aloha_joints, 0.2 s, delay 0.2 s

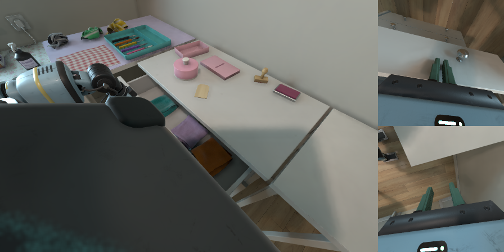R joints 148 61 -107 116 95 -83 -36, 495 -302 946, 19 0 -98, 98 -2 19, 40. L joints 139 126 -121 128 -112 64 7, 286 536 760, 33 2 -94, -1 100 2, 8. Torso joints 336. Base. Head 50 54. Camera 183 56 1227, 38 45 -81, 77 -64 0
[2.419, 2.197, -2.107, 2.241, -1.955, 1.120, 0.130, 0.08, 2.589, 1.064, -1.874, 2.018, 1.663, -1.452, -0.627, 0.36, 0.336, 0.000, 0.000, 0.000, 0.871, 0.943]

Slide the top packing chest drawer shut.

[2.456, 2.128, -2.159, 2.198, -1.983, 1.026, 0.177, 0.08, 2.588, 1.062, -1.874, 2.015, 1.664, -1.452, -0.628, 0.36, 0.336, 0.000, 0.000, 0.000, 0.871, 0.943]
